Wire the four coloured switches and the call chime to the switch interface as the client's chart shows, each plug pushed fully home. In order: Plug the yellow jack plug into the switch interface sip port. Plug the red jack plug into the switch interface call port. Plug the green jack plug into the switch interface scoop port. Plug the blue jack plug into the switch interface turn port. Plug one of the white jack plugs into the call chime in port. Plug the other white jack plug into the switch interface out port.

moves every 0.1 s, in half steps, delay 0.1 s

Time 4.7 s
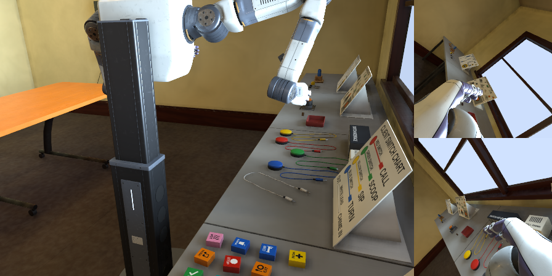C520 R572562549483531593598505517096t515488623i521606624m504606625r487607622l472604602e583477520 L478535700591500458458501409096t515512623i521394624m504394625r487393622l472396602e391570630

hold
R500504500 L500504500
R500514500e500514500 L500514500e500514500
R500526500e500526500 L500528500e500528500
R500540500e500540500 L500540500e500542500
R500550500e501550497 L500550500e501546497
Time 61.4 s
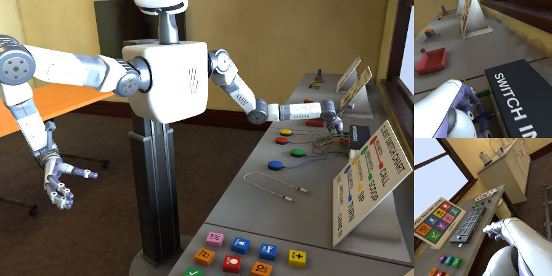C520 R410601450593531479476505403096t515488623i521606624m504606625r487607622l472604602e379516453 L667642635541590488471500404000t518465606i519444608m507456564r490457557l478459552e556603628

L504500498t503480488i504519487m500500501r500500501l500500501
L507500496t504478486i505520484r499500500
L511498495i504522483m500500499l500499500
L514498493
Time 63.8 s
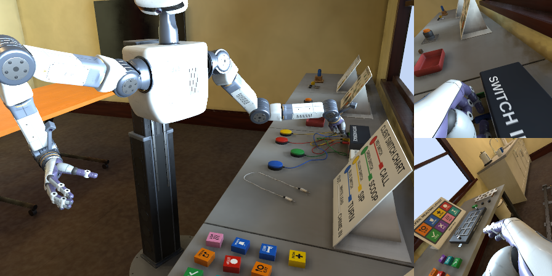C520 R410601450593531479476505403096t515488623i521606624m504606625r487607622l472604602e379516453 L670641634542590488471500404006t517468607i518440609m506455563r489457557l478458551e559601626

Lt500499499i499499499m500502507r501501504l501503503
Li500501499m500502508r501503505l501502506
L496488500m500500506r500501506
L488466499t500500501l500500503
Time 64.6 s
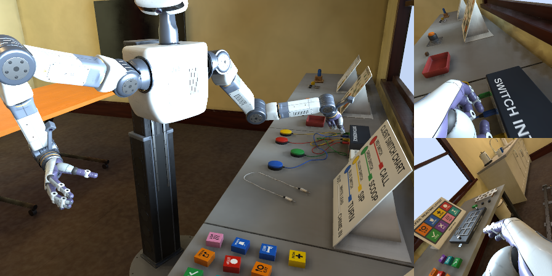C520 R410601450593531479476505403096t515488623i521606624m504606625r487607622l472604602e379516452 L663633629542590487470501405005t517467607i518439608m506457573r490460566l478461559e555603629

L423496405497512499500
L422500403499514498500e449532492
L422502403499514498500e451528491
L422502403499514498500e456526489
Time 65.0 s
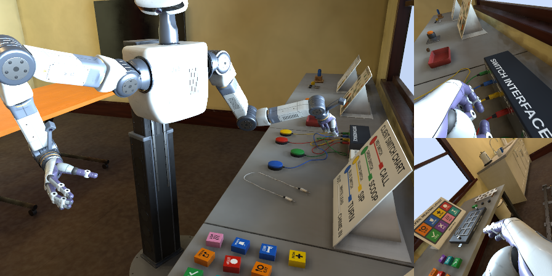C520 R410601450593531479476505403096t515488623i521606624m504606625r487607622l472604602e379516452 L648631611542589484462501407005t517467607i518439608m506457574r490460566l479461559e545610627

L421502401497514499500e457526481
L421502401497514499500e461524480
L421502401498516501500e463522476
L424502402500516500500e467522474
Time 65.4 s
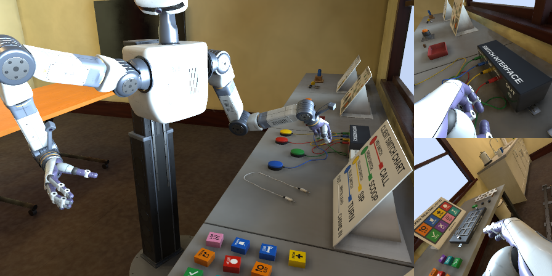C520 R410601450593531479476505403096t515488623i521606624m504606625r487607622l472604602e379516453 L635631594541589479455500411005t517467607i518439608m506457574r490460566l479461559e537615624

L424500404499514498500e469520473
L424500404497514499500e469518471
L423500405497514499500e470516468
L423500405497514499500e473516464
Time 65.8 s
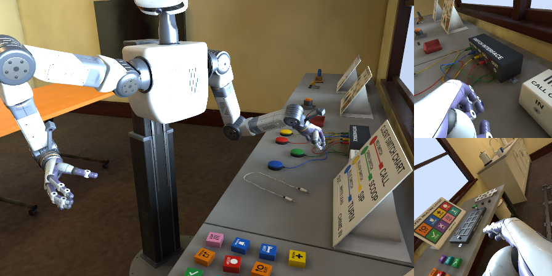C520 R410601450593531479476505403096t515488623i521606624m504606625r487607622l472604602e379516453 L620631575540588475447500415005t517467607i518439608m506457574r490460566l479461559e530619619

L422502403499514498500e474514462
L424502404499514498500e475514459
L424502402499514498500e475512455
L422502403497514499500e475512455
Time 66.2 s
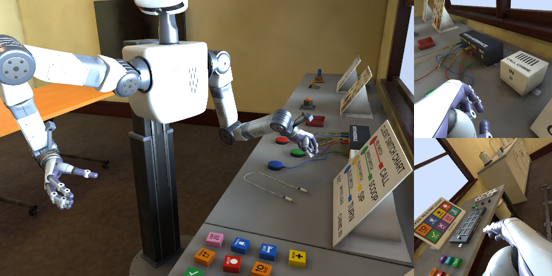C520 R410601450593531479476505403096t515488623i521606624m504606625r487607622l472604602e379516452 L605632556538588471439500421005t517467607i518439608m506457574r490460566l479461559e525622611

L423506405497514499500e474510453
L426516407500512500500e472508454
L433526415500510500500e470506455
L440532425e470504459
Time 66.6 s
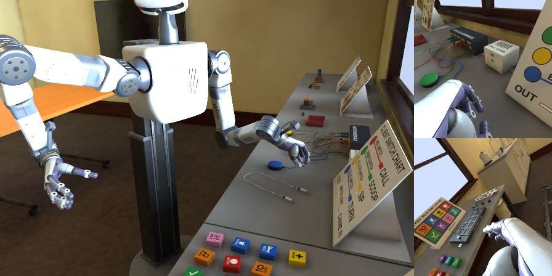C520 R410601450593531479476505403096t515488623i521606624m504606625r487607622l472604602e379516453 L588633534536587467432500427005t517467607i518439608m506457574r490460566l479461559e520624602

L453530443
L466526459
L479518477
L490510489
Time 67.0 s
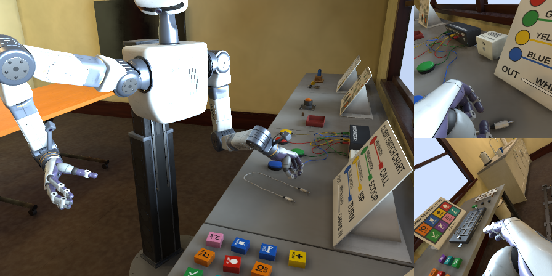C520 R410601450593531479476505403096t515488623i521606624m504606625r487607622l472604602e379516453 L580639524536587466431500428005t517467607i518439608m506457574r490460566l479461559e515625595

hold
hold
hold
L512514489500506500500t501503500i500497500
L525530478500512500500
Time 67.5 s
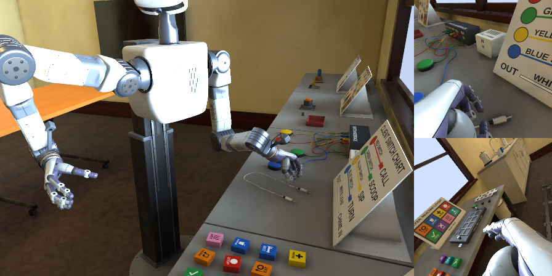C520 R410601450593531479476505403096t515488623i521606624m504606625r487607622l472604602e379516453 L579640523535587466430500428005t517467607i518439608m506457574r490460566l479461559e514625594

L532544475500516500500e540496513
L527546478498514501500t500501500e550494519
L518540486e546494519
L506530495500504500500e527496513
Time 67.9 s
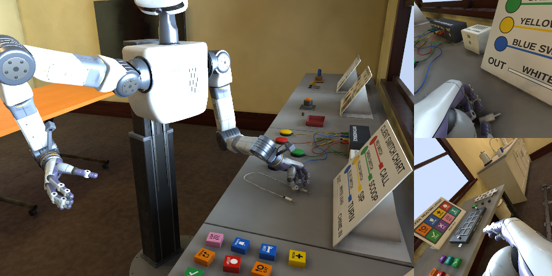C520 R410601450593531479476505403096t515488623i521606624m504606625r487607622l472604602e379516453 L584648518532587462424500435009t518470607i518436608m506457574r490460566l479461559e521624596

L499516498500502500500e513498509
L500506500
hold
hold
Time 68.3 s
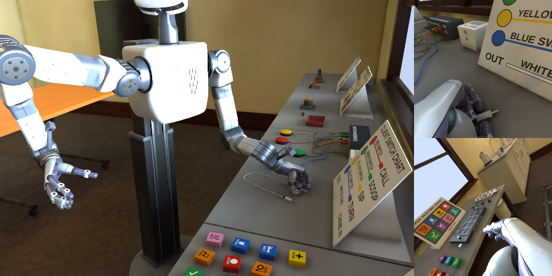C520 R410601450593531479476505403096t515488623i521606624m504606625r487607622l472604602e379516453 L585651518532587462424500436009t518470607i518436608m506457574r490460566l479461559e524623598

Lt499495500i500505500
hold
Lt500495500
Li501505500
Li501505500
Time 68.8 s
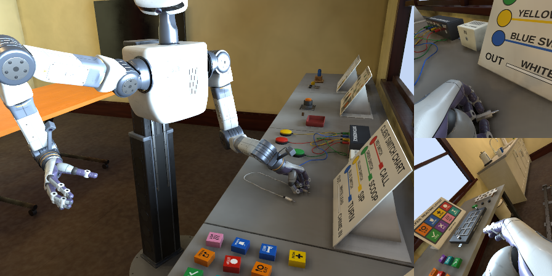C520 R410601450593531479476505403096t515488623i521606624m504606625r487607622l472604602e379516452 L585651518532587462424500436003t517466606i518440608m506457574r490460566l479461559e524623598

Lt500503500i500501500
Lt500501498i500501498m500500499r500499499l500500499
Lt500498498i500502498m500500497r500500497l500500497
L499494498t500498498e507498501
